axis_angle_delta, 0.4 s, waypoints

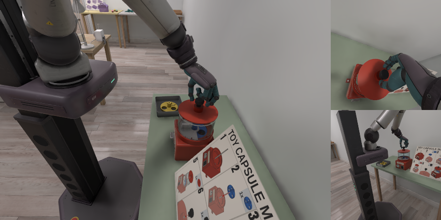R 482 95 979, -1 -1 -100, 98 -17 -1, 41, tips 15 19 124, 23 74 125, 7 75 126, -10 40 66, -22 39 60. Base. Camera 454 -388 1293, -15 77 -61, 98 22 3

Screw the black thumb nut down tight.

position: 0.0 -0.1 0.0; rotation: 0.01 0.00 1.00 38.9; gripper: 4.1; thumb: 0.0 0.0 0.0; index: 0.0 0.0 0.0; middle: 0.0 0.0 0.0; ring: 0.0 0.0 0.0; little: 0.0 0.0 0.0
